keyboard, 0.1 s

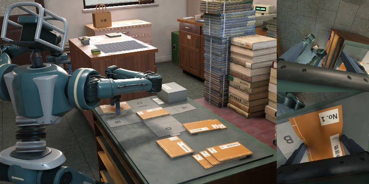R -165 680 1640, 0 100 0, -33 0 94, 103. L -470 501 1716, 0 100 0, 94 0 35, 110. Base. Camera 726, -2 34 94, 100 5 0

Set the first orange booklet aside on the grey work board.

R> a1 f1 x1
